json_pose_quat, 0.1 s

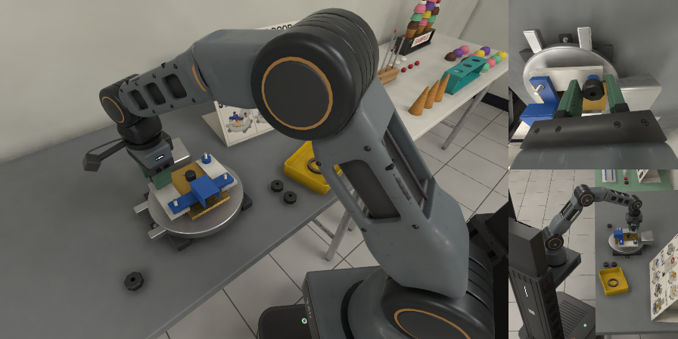R 483 -311 97, 0 0 -100, 66 -76 0, 39. Base. Camera 311 108 529, -8 -70 -71, -100 9 2
{"arm": {"position": [0.483, -0.311, 0.097], "rotation": [0.000, 0.937, 0.350, 0.002], "gripper": 0.039}, "base": [0.000, 0.000, 0.000]}

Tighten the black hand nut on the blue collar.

{"arm": {"rotation": [0.006, 0.814, 0.580, 0.002]}}
